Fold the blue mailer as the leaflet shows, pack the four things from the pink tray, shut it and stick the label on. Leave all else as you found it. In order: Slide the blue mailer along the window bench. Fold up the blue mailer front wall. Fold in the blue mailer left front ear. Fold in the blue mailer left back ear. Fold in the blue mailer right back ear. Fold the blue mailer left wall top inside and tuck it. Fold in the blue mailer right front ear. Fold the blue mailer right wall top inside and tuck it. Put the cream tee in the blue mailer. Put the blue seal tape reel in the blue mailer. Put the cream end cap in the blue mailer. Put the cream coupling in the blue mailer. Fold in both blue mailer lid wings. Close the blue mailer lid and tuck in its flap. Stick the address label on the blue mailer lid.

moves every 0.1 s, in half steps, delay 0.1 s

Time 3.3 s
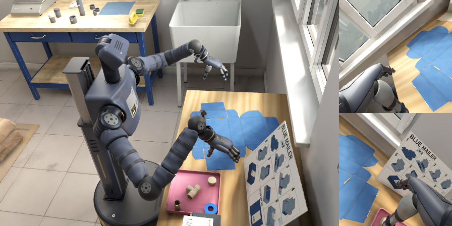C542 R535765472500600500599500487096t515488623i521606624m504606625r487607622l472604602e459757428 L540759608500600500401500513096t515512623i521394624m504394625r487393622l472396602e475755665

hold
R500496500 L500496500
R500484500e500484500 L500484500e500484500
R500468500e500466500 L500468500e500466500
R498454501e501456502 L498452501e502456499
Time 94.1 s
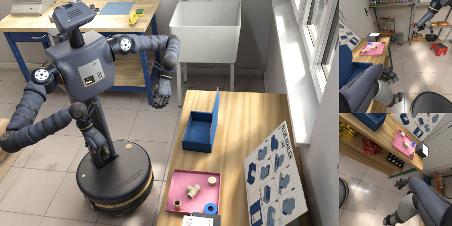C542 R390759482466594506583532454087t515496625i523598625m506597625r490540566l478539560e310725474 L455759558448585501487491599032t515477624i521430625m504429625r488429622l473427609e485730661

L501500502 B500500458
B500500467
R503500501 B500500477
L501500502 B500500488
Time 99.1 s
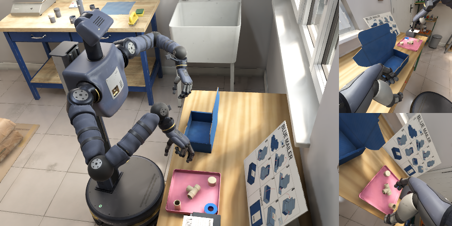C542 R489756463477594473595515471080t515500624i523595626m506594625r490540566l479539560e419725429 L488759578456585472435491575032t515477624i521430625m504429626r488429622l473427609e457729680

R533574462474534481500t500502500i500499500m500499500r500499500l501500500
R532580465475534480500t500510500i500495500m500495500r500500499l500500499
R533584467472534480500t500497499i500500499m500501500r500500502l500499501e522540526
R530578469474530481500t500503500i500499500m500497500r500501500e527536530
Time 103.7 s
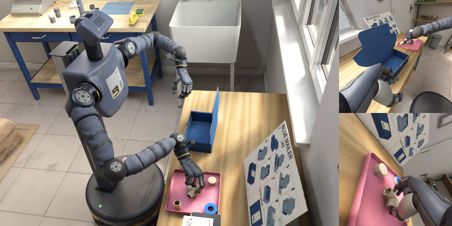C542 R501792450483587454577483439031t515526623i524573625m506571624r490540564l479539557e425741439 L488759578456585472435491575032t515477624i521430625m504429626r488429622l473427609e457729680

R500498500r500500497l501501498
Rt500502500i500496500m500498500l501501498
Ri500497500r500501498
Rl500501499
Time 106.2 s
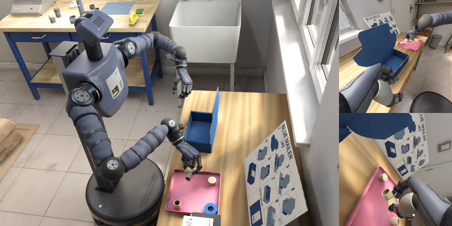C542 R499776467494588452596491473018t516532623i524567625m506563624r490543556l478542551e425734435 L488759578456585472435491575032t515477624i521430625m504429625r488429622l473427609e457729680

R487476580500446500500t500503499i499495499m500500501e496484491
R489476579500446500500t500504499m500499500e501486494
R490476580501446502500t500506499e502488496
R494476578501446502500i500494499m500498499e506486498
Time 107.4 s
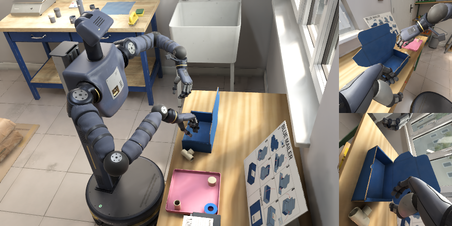C542 R505767512540588474567491574019t515530624i524564625m506564625r490541563l479540557e431727436 L488759578456585472435491575032t515477624i521430625m504429626r488429622l473427609e457730680

R499500498500500500500r500500502
Rr500500502l500500502
Rt500498500i500502500m500503500
R499502498507510500500i500503500r500499501l500499501
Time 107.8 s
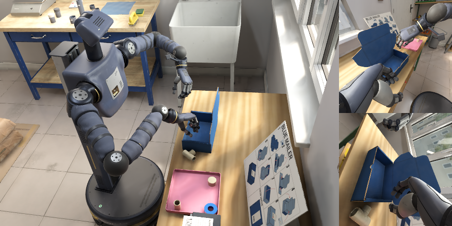C542 R505767512540588474566491574020t515529624i524564625m506564625r490541565l478540559e431727436 L488759578456585472435491575032t515477624i521430625m504429626r488429622l473427609e457730680

R496506493517524501500
R495508489523530502500t501496500i500504500m500504500
R497508488524532504500t501498500i500502500m500502500
R496508491524532504500t500495500i500505500m500505500
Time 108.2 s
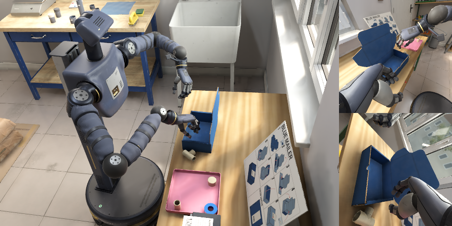C542 R504768511535591479578483560028t515526624i524568625m506568625r490540566l478539560e428732436 L488759578456585472435491575032t515477624i521430625m504429625r488429622l473427609e457730680

R496510491523532502500t500498500i500502500m500502500
R496510491524534501500t500494500i500506500m500506500
R495508489524534501500t500498500i500501500m500502500
R493508490523532502500t500493500i500506500m500506500
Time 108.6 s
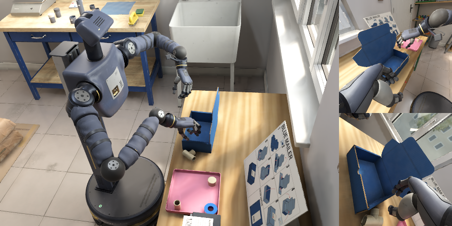C542 R503770509530595488591476535037t515521624i524573625m506573625r490540566l478539560e424739437 L488759578456585472435491575032t515477624i521430625m504429626r488429622l473427609e457730680

R495510489524532504500t500498500i500501500m500501500
R495510489524532504500t500493500i500507500m500506500e488518503
R495510489523532502500t500499500i500501500m500501500e488516503
R495508489523532502500t500493500i500507500m500507500
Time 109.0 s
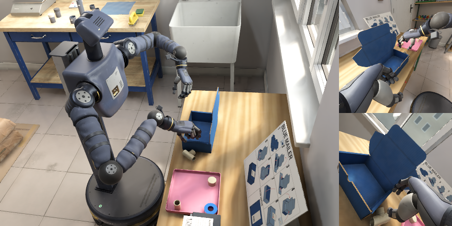C542 R502772507526596499596474507048t515516624i524578625m506578625r490540566l478539560e421743438 L488759578456585472435491575032t515477624i521430625m504429626r488429622l473427609e457729680

R493508490523532502500t500499500i500501500m500501500
R493510490523532502500t500493500i500507500m500507500
R495510489523532502500t500499500i500501500m500501500
R495510489524532504500t500492500i500507500m500507500
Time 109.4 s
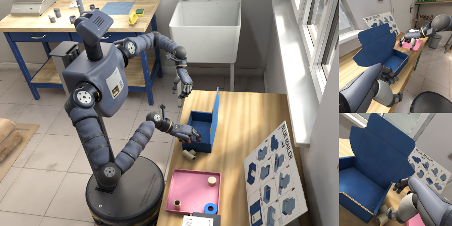C542 R500775505526596510595477479058t515511624i524583625m506583625r490540566l478539560e418748439 L488759578456585472435491575032t515477624i521430625m504429626r488429622l473427609e457729680

R493510490524532504500t500499500i500501500m500501500
R493510490523532502500t500492500i500507500m500508500
R493510490523532502500t500499500i500501500m500501500
R493510490523532502500t500492500i500508500m500507500e490516507
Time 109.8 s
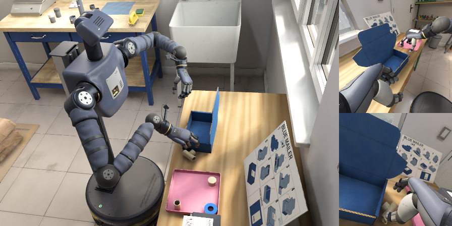C542 R499777503528594521587484453069t515505624i524588625m506589626r490540566l478539560e415754442 L488759578456585472435491575032t515477624i521430625m504429626r488429622l473427609e457729680

R493510490523532502500t500499500i500501500m500501500
R493510490523532502500t501492500i500507500m500508500
R493510490524532504500
R495508492516522502500t500495500
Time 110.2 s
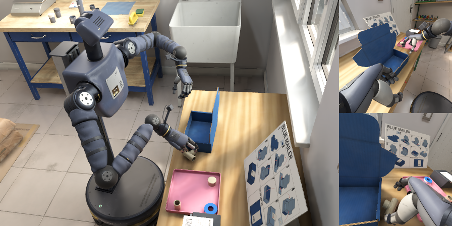C542 R498779501533590530573496431081t515499624i524594626m506595626r490540566l478539560e413758444 L488759578456585472435491575032t515477624i521430625m504429625r488429622l473427609e457729680

R498504497507508500500
R500500500
hold
hold
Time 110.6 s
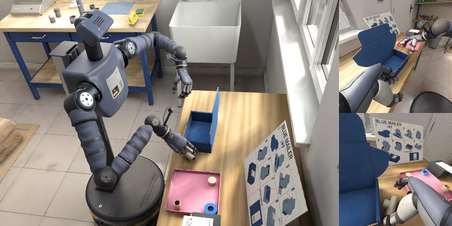C542 R498779500534588532568500427086t515496624i524597625m506597626r490540566l478539560e412758445 L488759578456585472435491575032t515477624i521430625m504429626r488429622l473427609e457729680

hold
R500510500
R500522500
R502538499
R501550497
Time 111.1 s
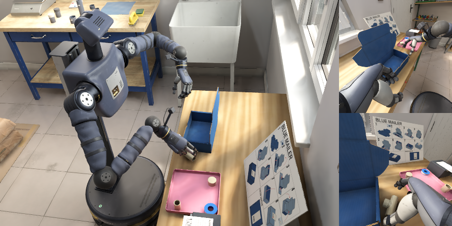C542 R498782500535588532568500427086t515496624i524597625m506597626r490540566l478539560e410760445 L488759578456585472435491575032t515477624i521430625m504429626r488429622l473427609e457729680

R499548498e487508502
R500536500
R500524500
R498518501
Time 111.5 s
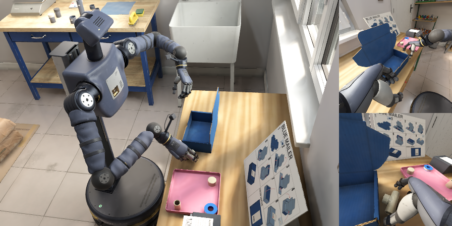C542 R498792500534588532568500427086t515496624i524597625m506597626r490540566l478539560e408761446 L488759578456585472435491575032t515477624i521430625m504429626r488429622l473427609e457730680

R500508500
hold
hold
Rt500501500
Rt500506501i500497500m500497500r500500499l501501499
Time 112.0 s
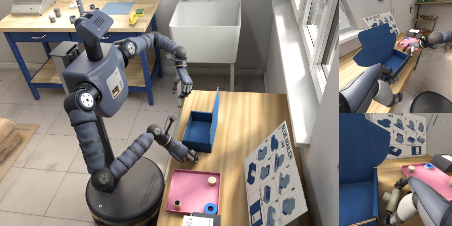C542 R498793500534588532568500427086t515496624i524597625m506597626r490540566l478539560e407762446 L488759578456585472435491575032t515477624i521430625m504429626r488429622l473427609e457730680

Rt500503500r500500501l501500500
Rt500503500i500499500m500499500r500500501
Rt500508501i499497501m500496500r500500498l500500498
Rt500501500i500499500m500499500r500500499l500501500
Rt500504500i500497500m500497500r500500499l500500499
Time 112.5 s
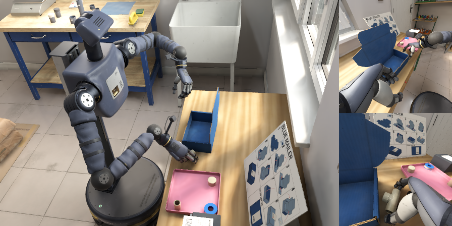C542 R498793500534588532568500427075t515504625i524593626m506593626r490540565l479539559e407762446 L488759578456585472435491575032t515477624i521430625m504429626r488429622l473427609e457730680

Rt500499499m500497500r500500501l500500501
Rt500502500i500499500
Rt500499500i500499500r500500501
Rt500503500m500498500
Rt500501500i500498500m500497500
Rt500501500i500499500m500498500
Rt500507500i500496500m500496499r500500498l500500498
Rt500499500i500501500m500499500r500500501l501500500
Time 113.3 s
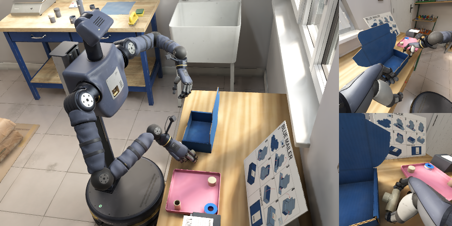C542 R498793500534588532568500427066t515507625i524589626m506587625r490540565l478539559e407762446 L488759578456585472435491575032t515477624i521430625m504429626r488429622l473427609e457730680

Rt500504500i500498500m500497500r500500499l501500500
Rt500500499m500499500r500500501l500500501
Rt500502500i500499500m500498500
Rt500508500i500496500m500495500r500501498l500500498
Rt500513499i500493500m500493499r500500497
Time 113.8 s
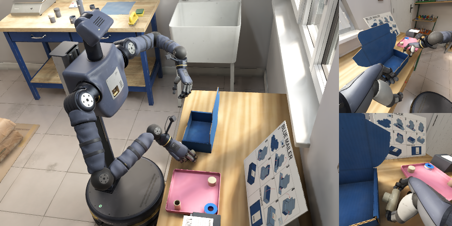C542 R498793500534588532568500427062t515509625i524588626m506585625r490540566l478539559e407762446 L488759578456585472435491575032t515477624i521430625m504429626r488429622l473427609e457730680

Rt501513499m500493499r500500497l501501497
Rt501512498i499491499m500492498r500500497l501501497
Rt501511499i499489499m500492499r500500497
Ri499488499r500500497l500500498
